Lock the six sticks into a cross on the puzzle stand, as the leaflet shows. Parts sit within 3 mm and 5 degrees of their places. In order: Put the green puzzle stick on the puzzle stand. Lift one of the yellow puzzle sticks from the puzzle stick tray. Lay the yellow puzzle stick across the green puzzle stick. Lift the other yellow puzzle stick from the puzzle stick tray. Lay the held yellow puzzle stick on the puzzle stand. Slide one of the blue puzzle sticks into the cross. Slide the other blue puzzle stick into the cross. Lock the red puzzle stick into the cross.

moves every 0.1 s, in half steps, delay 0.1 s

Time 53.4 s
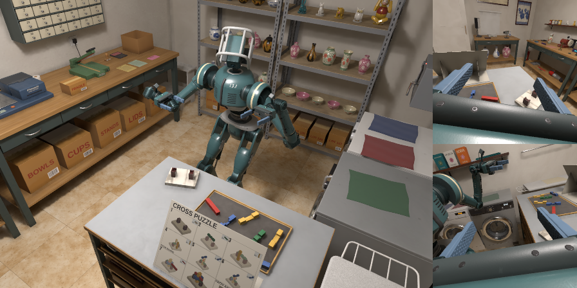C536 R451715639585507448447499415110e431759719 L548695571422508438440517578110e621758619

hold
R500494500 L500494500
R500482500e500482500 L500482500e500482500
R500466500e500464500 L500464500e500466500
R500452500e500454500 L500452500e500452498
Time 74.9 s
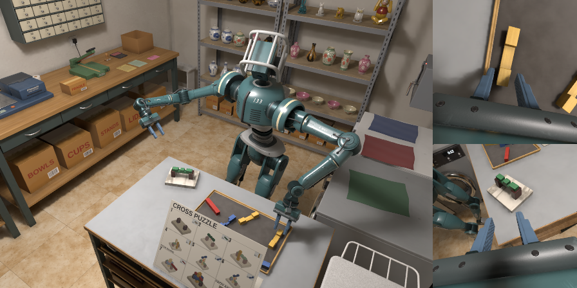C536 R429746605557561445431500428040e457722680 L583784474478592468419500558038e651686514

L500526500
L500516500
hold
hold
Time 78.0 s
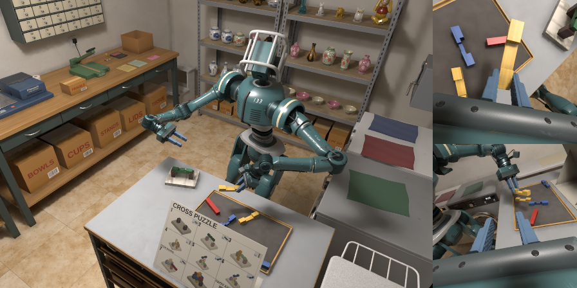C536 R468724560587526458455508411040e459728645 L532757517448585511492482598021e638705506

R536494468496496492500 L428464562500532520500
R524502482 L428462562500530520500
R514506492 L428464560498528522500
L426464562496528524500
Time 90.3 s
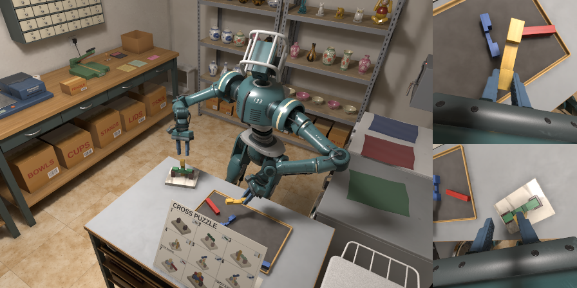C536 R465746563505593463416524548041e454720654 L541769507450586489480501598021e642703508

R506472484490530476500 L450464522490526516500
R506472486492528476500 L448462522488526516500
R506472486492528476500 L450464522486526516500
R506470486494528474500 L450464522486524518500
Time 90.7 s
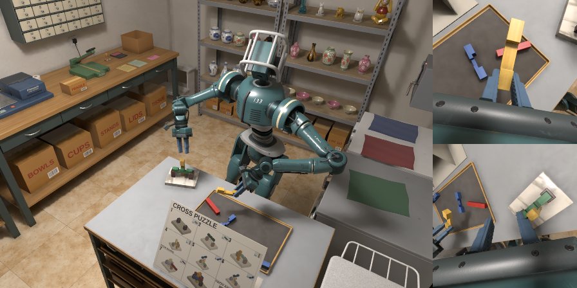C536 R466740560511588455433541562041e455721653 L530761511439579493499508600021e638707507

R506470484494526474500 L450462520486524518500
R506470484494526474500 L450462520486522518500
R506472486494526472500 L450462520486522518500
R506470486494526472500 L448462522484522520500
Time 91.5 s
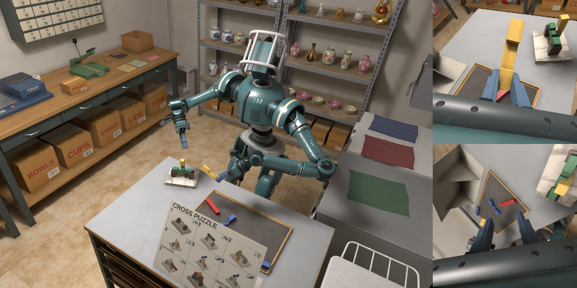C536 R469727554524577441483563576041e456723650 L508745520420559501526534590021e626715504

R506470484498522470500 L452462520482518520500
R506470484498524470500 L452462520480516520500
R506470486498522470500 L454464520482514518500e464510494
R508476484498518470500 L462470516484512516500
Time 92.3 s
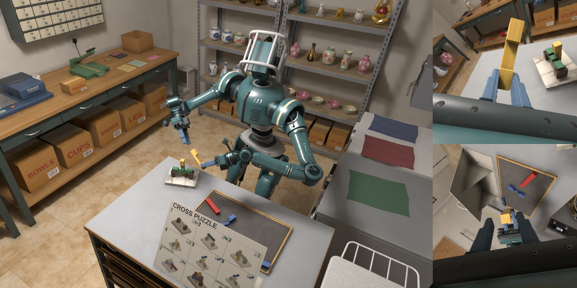C536 R472717547534564431531562572041e457725646 L491732527408539507531560573021e613721503

L500498502
hold
hold
hold
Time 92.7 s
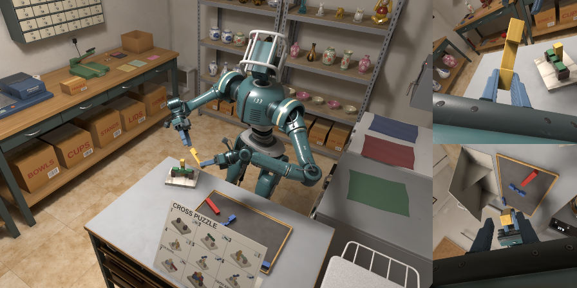C536 R473717546534564431531562572041e458725645 L491731528408539506531562572021e613721503

R504504494
R508508488
R516514480502500500500
R522518474
R524520472502498502500
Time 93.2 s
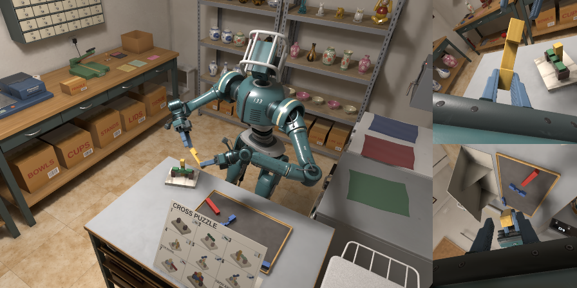C536 R475719543534564431531561573041e458726643 L491731528408539506531562572021e613721503

R522518474
R516514480500500500500
R510508488
R504504494
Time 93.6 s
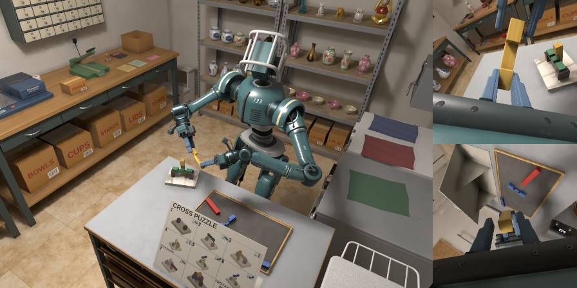C536 R480723538534565432530561573041e460727639 L491731528408539506531562572021e613721503

R502502498
hold
R500500502500500500460
hold
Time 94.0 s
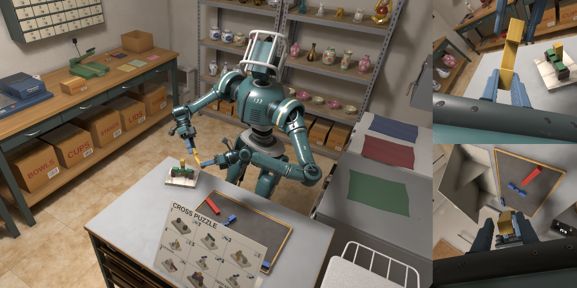C536 R480723537534565432530561573041e461727638 L491731528408539506531562572021e613721503

R500500500
hold
hold
hold
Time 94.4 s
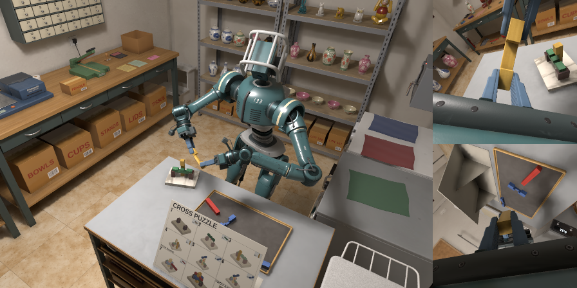C536 R480723537534565432530561573021e461727638 L491731528408539506531562572021e613721503

hold
hold
L500500500500500500517
hold
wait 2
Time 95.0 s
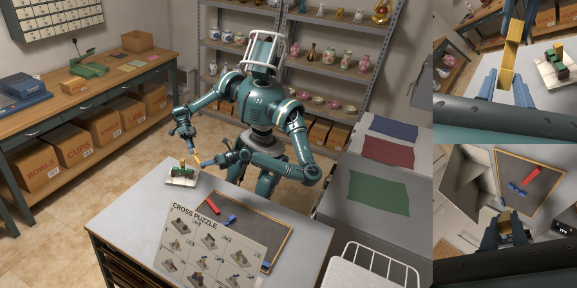C536 R480724537534565432530561573021e461727638 L491731528408539506531562572034e613721503

hold
hold
L504498500
L512496500
R496494506 L524490498
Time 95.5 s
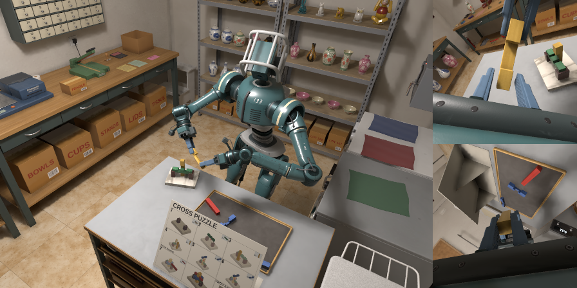C536 R480724537534565432530561573021e461727638 L491731528408539506531562572038e613721503

R494488514 L534486496
R488486522500498504500 L540488492500500498500
R486488526500494510500 L544494484500500496500
R486500522500488518500 L546502472500500494500
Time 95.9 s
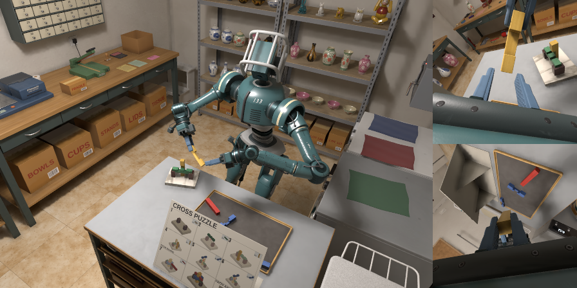C536 R478721541533566432528562574021e460727640 L499729526408539506531561572038e620717503

R486514516500482524500 L546510462500498490500
R488526512500478528500 L546520450500496488500
R488528510502478530500 L544530442502494486500
R488530510502478530500 L544536436502494484500
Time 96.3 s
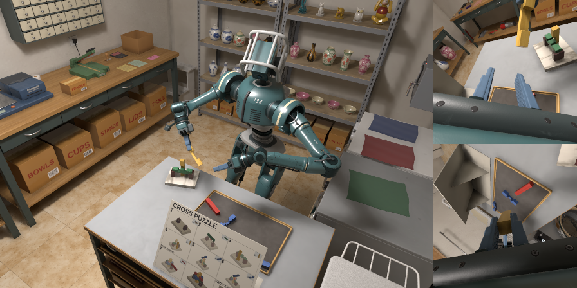C536 R476725544530571437506565576021e458725643 L509732517411546504534559573038e631708504

R488528510502478530500 L544538430500494482500
R488530510502476530500 L546540430500494482500
R486528508504476530500 L546540430500494482500
R486530510504474528500 L546540430500492482500
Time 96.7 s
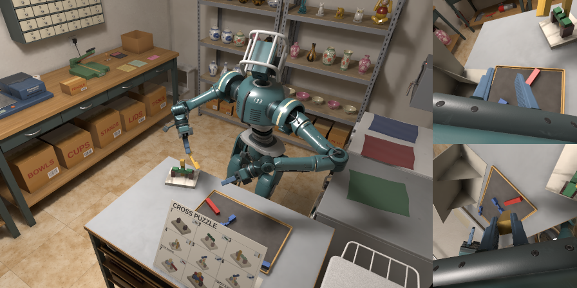C536 R473731546524578443479562576021e457723644 L518740503418557501538554575038e638701506

R488530510504474526500 L546538430500492482500
R488528510504474526500 L546538432500492482500
R488528510504474526500 L546538430500492482500
R488528510506474526500 L546540432500492484500
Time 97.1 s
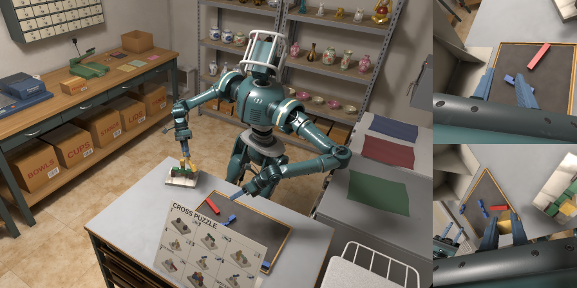C536 R470737548518584449453553571021e456722644 L528748489426567497541548578038e641699507

R488528510506472526500 L546540432498492484500
R488528510506472526500 L546538430498492482500
R486528510506472524500 L546538430498492482500
R486528510508472524500 L546538432498492484500
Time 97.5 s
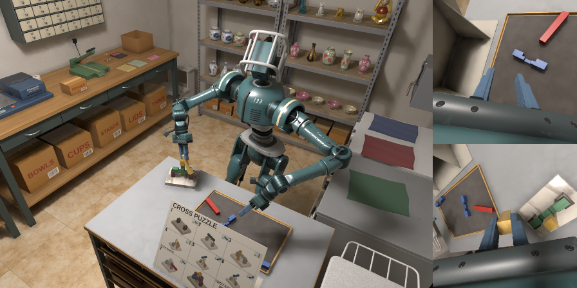C536 R468743550512589456431539560021e455720645 L538757474435576493542544580038e642699508

R488528510508472522500 L548540432498492484500
R490528510508470522500 L548538430498490484500
R488528510510470522500 L546538430498490482500
R486526510510470522500 L546536432498492482500e482510492
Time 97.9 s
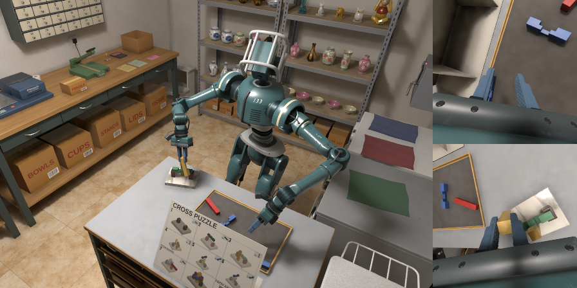C536 R465749553505593463414523545021e455719644 L548765459445583488542539582038e640701507

R486526510510470520500 L546536432498492484500
R488528512510470518500 L544534434498490486500
R490530510510472518500 L542534440498492486500
R490532508508478514500 L536528450496494486500
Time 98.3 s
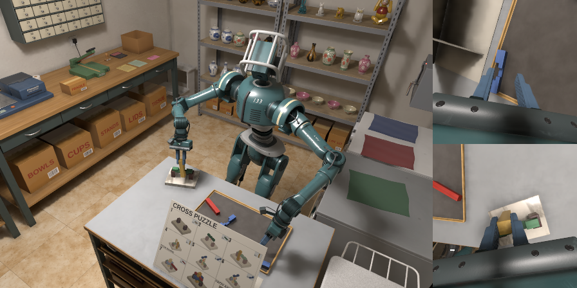C536 R462755555499596471404507526021e454718644 L558773445456588484541535584038e635704505

R494532504506486510500 L528522460496494490500
R498526504 L518514472498496494500
R500518500 L510508484500498496500
R500510500500500500500 L506502494500498498500
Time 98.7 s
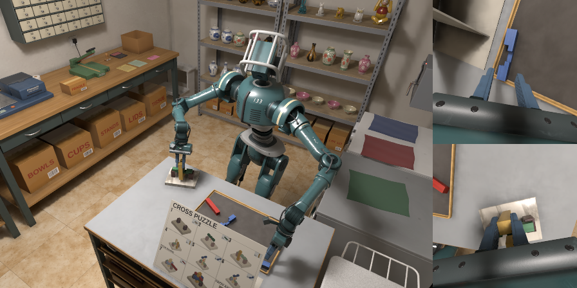C536 R461761556496596474401500517021e455718644 L563777438462591482541534585038e631707504

L502502498
hold
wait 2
R500502502
R500506504
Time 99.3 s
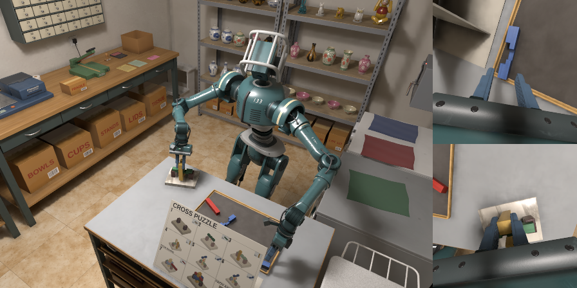C536 R461762556496596474401500517021e455719644 L563777437463591482541534585038e631707503

R498512506502500500500
R498514506
R500512504
R500510500
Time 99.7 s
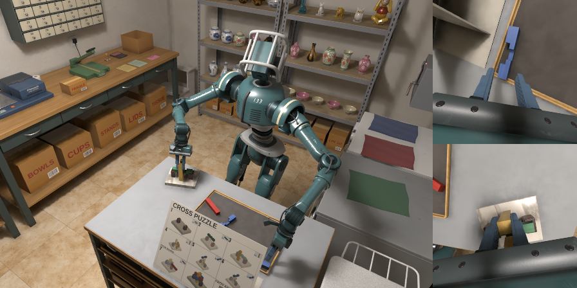C536 R461764557496597475401500517021e455720644 L563777437463591482541534585038e631707503

R500506500
L500500500
hold
hold
R502504504 L498506498500500500493
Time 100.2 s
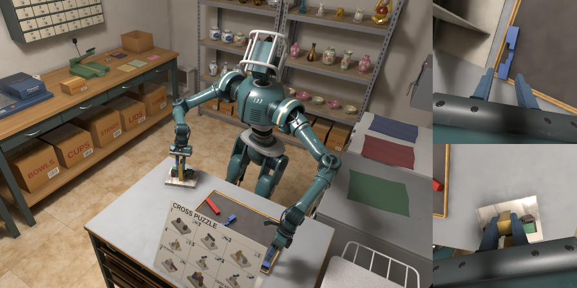C536 R461764557496597475401500517021e455720645 L563777437462591482541534585038e631707503

R502502508 L496516496
R502500512 L494528494500502500500
R502500514 L494534490
R502498514 L494536488
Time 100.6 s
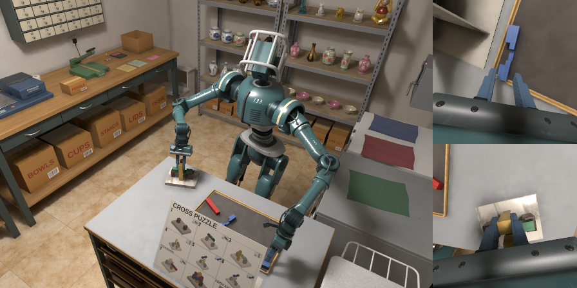C536 R461764558496597475401500517021e455720646 L563780437462591482541534585031e629709503

R502498514 L494534488
R502498510 L496526492
R502498506 L498516496500500498469
R502498504 L500506498
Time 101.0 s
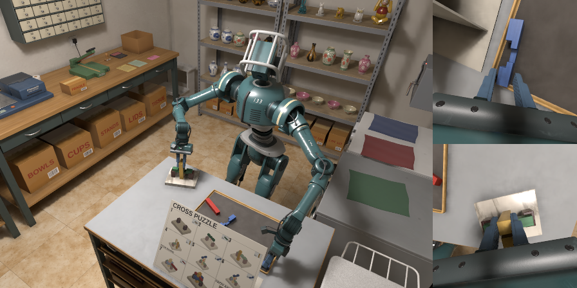C536 R462764561496597475401500517021e455720648 L561787434462591482541534585031e624713502

R502500504
R500502502
R500504500
hold
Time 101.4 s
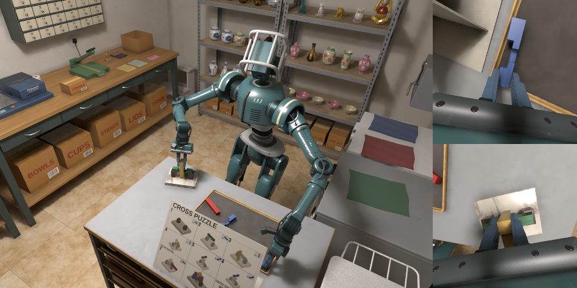C536 R462764562496597474401500517021e454720649 L561787434463591482541534584021e624713502

hold
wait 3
R498502498
hold
hold
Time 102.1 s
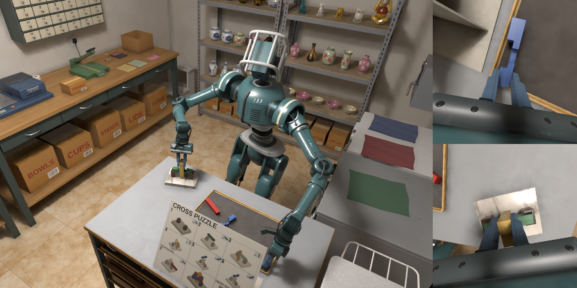C536 R462764562496597475401500517021e454720649 L561787434463591482541534584021e623713502

R500502498
hold
R500502498500500500513
hold
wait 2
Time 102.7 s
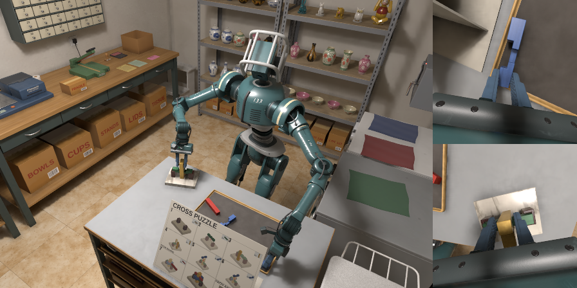C536 R462765562496597475401500517034e455720649 L561787434463591482541534584021e624713502

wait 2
R500494498 L500500500
R500488498 L500488502
R500480500 L494468508504498500500
R498472504500498500500 L486452520506494498500
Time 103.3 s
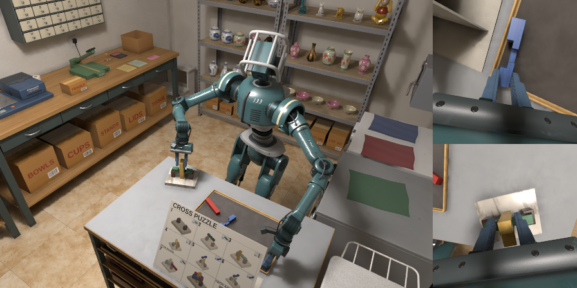C536 R462763561496597475401500517034e454720649 L561785434463591482542533585021e624713502

R494468506498496498500 L472450540514490496500
R492468510498492498500 L458458556520486492500
R488472516496488496500 L448462570526480490500
R484478522494486494500 L440464582528478488500
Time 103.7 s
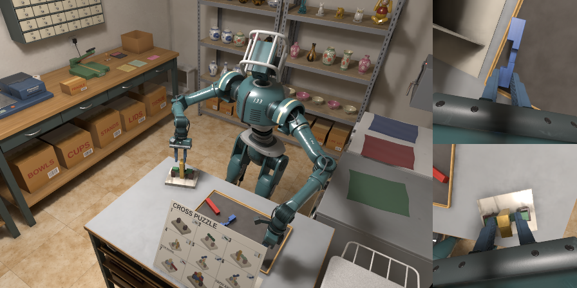C536 R461756563498596474401501513034e453717650 L555775443468594489535522591021e625709502

R478486528492482492500 L440466586528476486500
R476492532492478492500 L440468586526476486500
R474494534490476492500 L440470584524474486500
R474496534490476492500 L440470586522474486500
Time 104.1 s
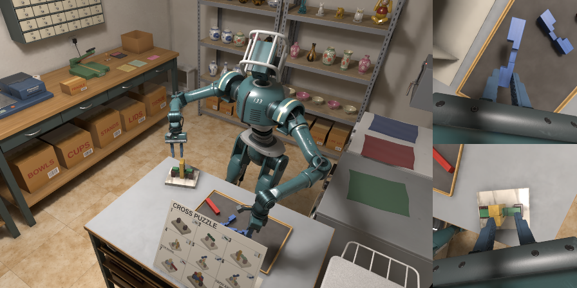C536 R456753569508595468400507498034e452716659 L542768461479598503519501598021e619708500

R472496536488476492500 L438470588518472486500
R472494536488478492500 L438472586516470486500e454496494
R472494536486478492500 L440476586512470488500
R472494536486478492500 L440478588508470488500
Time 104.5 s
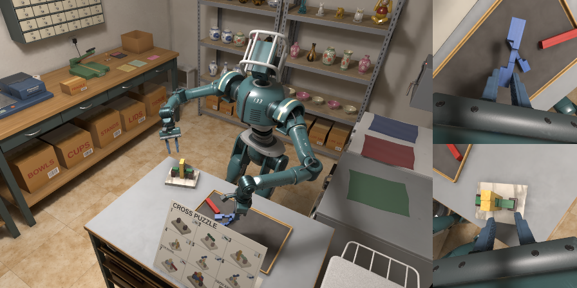C536 R450752577519591463403513481034e452715669 L529762479488599511498489599021e609708498

R474494536486478494500 L440480588506468490500
R472494536484476494500 L438480588504466490500
R472494536484478494500 L440484588500464492500
R472496536484478494500 L438486590496464494500
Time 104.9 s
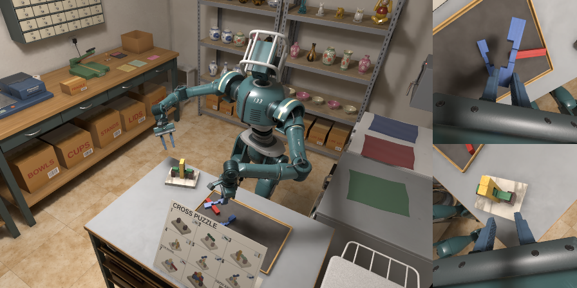C536 R444751584531585457408514463034e454715677 L516757498493599511473487596021e597709498

R474494534484478494500 L440488588494464494500
R472494536482480496500 L440488588494464496500
R472492536482480496500 L438490590492462498500
R472494536482480496500 L440490590490462498500
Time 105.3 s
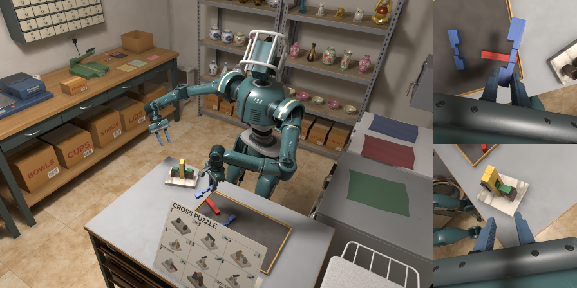C536 R438749592541578452415512448034e455715681 L503755516494600504449493586021e583710500

R472494536480480496500 L440490590490462498500
R472494536480482496500 L438488590490462500500
R476494534482484496500 L438490590490462502500
R478494528482486496500 L440490588490462502500
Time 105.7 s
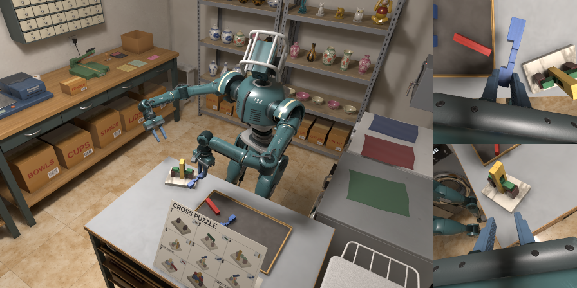C536 R432748600550569447424506436034e456715683 L490752535495600494427500569021e564710507

R482494522486488498500 L440488590492462502500
R486496518490490498500 L440488590492464504500e416470568
R490498514492494500500 L440488590490464506500e422464574
R494498508496496500500 L440490588490464506500
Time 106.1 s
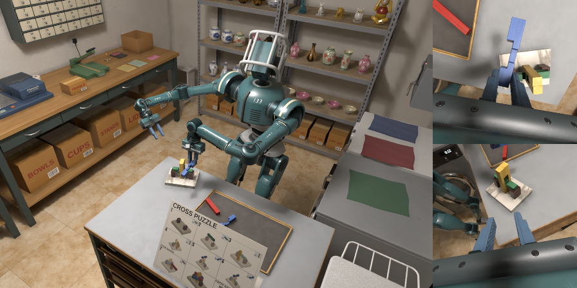C536 R429747604556562445430501429034e456716682 L477750554495599485412503547021e546707520

R498500504498498500500 L440490590490464506500e432474596
R500500500 L444492584490466506500e440466598
R500500500 L456502568492472506500e456474584
L470514546494482504500e476496562
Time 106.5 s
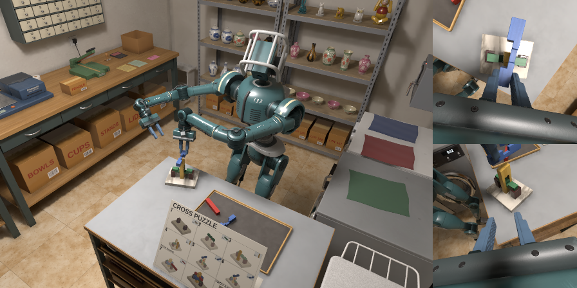C536 R428747605557561445430500428034e456716682 L465748572496597476403501522021e531701540

L484518520498492504500e488508532
L494516506500498502500e496504510
L500510500e500504500
hold
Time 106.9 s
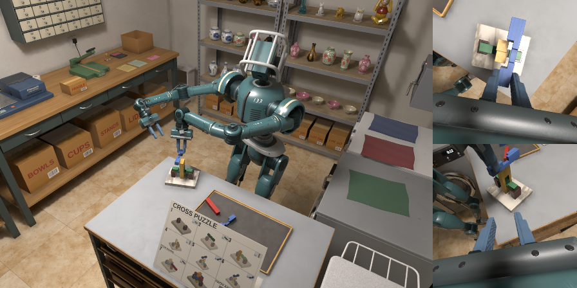C536 R428747605557561445430500428034e456716682 L462752576496597474401500517021e527700548

hold
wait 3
R500500498 L500500498500498500500 B500500499
hold
R500500498 L500500498
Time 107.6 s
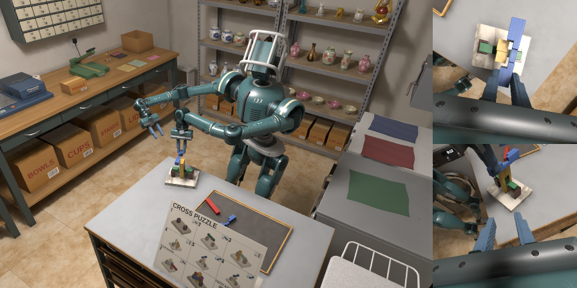C536 R428747605557561445430500428034e456716682 L462752576496597474401500516021e527701548

R500500496 L502500498 B500500499
R500500494500498500500 L502500496 B500500497
R502500492 L502500494500498500500 B500500496
R502500492500498500500 L504500492 B500500495
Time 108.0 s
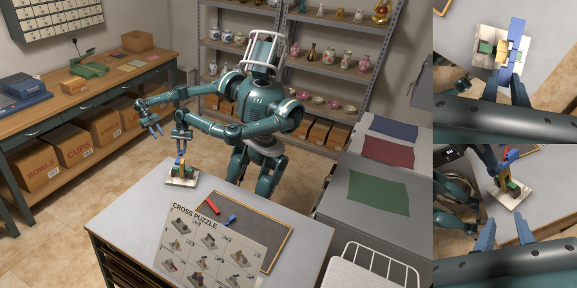C536 R428747605557561445430500428034e456716682 L462752576496597475401500516021e527701548

R502500490500498500500 L504500492500498500500 B500500495
R502500486500498500500 L504500490 B500500494
R502500484500496500500 L504500488500496500500 B500500493
R502500484 L506500488 B500500492
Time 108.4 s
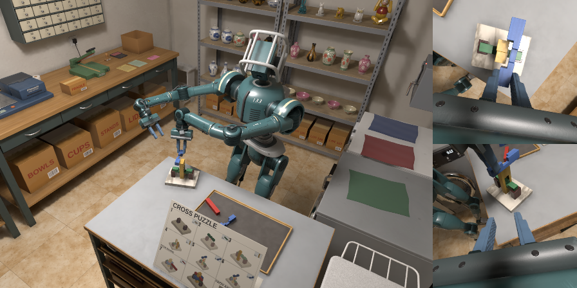C536 R429747605557561445430500428034e456716681 L462752576495597475401500517021e527701547

R502500484500496500500 L506498488500496498500 B500500492
R502500484 L506498486 B500500491
R502500482500496500500 L506500486500496500500 B500500491
R502500482 L506500486 B500500491
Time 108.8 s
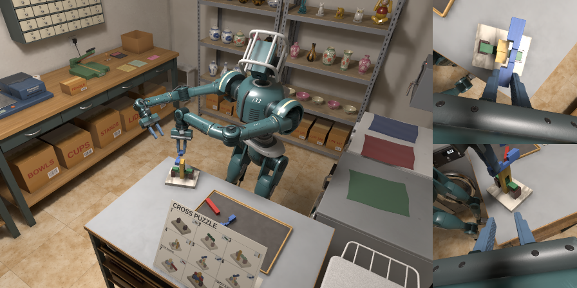C536 R428747605557561445430500428034e457717680 L462752576496597475401500516021e525701546

R502500482500496500500 L506500488500496500500 B500500492
R502500482 L506500488 B500500492
R502500484500496500500 L506500488500496500500 B500500492
R502500484 L504500488 B500500492
